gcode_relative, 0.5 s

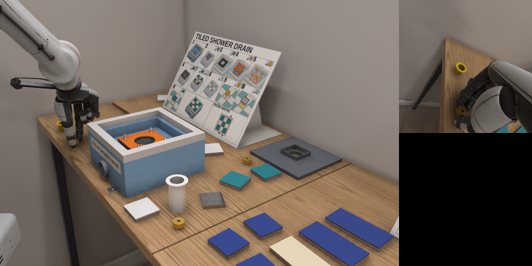R 537 -135 22, 1 0 -100, 99 10 1, 16, tips 21 43 177, 34 80 178, 9 81 178, -14 57 92, -30 56 83. Base. Camera -486 -464 492, 91 -4 -41, -3 -100 1

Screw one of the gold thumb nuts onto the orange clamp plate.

G91 G1 X0.0 Y0.0 Z0.0 A0.0 B0.0 C0.0 S0.2
M100 (thumb) 0.0 2.0 -0.6
M100 (index) -0.3 -1.5 -0.4
M100 (middle) 0.0 -1.1 -0.1
M100 (ring) 0.2 0.3 -5.9
M100 (little) 0.3 1.6 -4.7
